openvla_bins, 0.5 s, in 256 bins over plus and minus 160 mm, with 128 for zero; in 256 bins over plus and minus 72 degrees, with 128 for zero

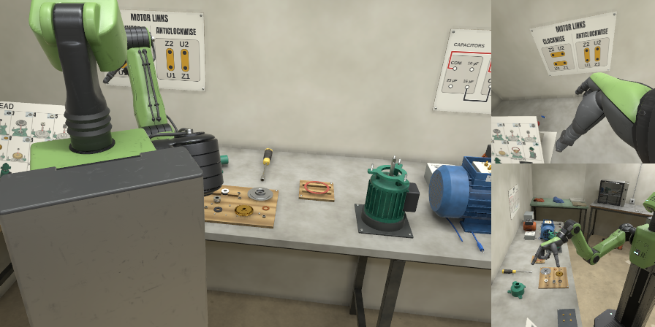R -393 -272 1328, -65 56 52, 33 -41 85, 72, tips 15 -12 123, 15 106 124, 6 44 75, -10 40 66. Base. Camera 767, 2 -89 -46

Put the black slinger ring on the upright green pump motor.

164 170 152 122 137 130 135 128 140 129 128 115 129 128 128 128 128 128 128 128 128 128
